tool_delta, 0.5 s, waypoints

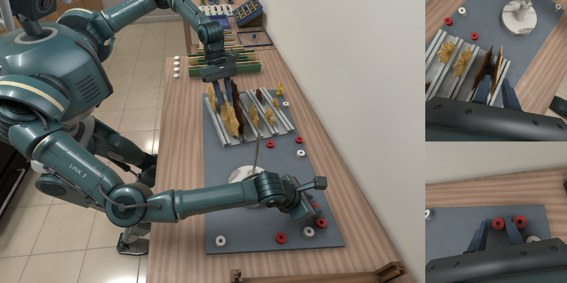R 250 595 310, 69 70 19, 26 0 -97, 35. L 25 483 639, 20 89 -40, -90 0 -44, 25. Base. Camera 635, -3 73 68, 100 4 0

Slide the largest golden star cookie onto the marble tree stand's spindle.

R501499514500500499500 L494501512499500501500 B500500500
